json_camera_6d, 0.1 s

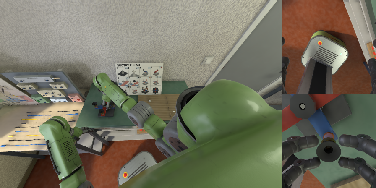R -230 77 751, 0 62 79, 45 -70 55, 26, tips 18 -21 131, 18 21 131, -18 22 131, -18 -21 131. L -387 303 618, 0 62 78, 44 -70 56, 126, tips 18 74 147, 18 -74 147, -18 -74 147, -18 74 147. Base. Head -35 52. Camera 742, 0 -62 -79
{"right": {"position": [-0.230, 0.077, 0.751], "rotation": [-0.892, -0.356, 0.280, 0.453, -0.700, 0.552], "gripper": 0.026, "thumb": [0.018, -0.021, 0.131], "index": [0.018, 0.021, 0.131], "middle": [-0.018, 0.022, 0.131], "ring": [-0.018, -0.021, 0.131]}, "left": {"position": [-0.387, 0.303, 0.618], "rotation": [-0.896, -0.349, 0.276, 0.445, -0.702, 0.556], "gripper": 0.126, "thumb": [0.018, 0.074, 0.147], "index": [0.018, -0.074, 0.147], "middle": [-0.018, -0.074, 0.147], "ring": [-0.018, 0.074, 0.147]}, "base": [0.000, 0.000, 0.000], "head": [-0.610, 0.901]}

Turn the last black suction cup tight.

{"right": {"position": [-0.231, 0.077, 0.751], "rotation": [-0.879, -0.373, 0.295, 0.476, -0.690, 0.545], "gripper": 0.016, "thumb": [0.018, -0.016, 0.131], "index": [0.018, 0.016, 0.131], "middle": [-0.018, 0.017, 0.131], "ring": [-0.018, -0.016, 0.131]}, "left": {"position": [-0.387, 0.303, 0.618], "rotation": [-0.896, -0.349, 0.276, 0.445, -0.702, 0.556], "gripper": 0.126, "thumb": [0.018, 0.074, 0.147], "index": [0.018, -0.074, 0.147], "middle": [-0.018, -0.074, 0.147], "ring": [-0.018, 0.074, 0.147]}, "base": [0.000, 0.000, 0.000], "head": [-0.609, 0.901]}
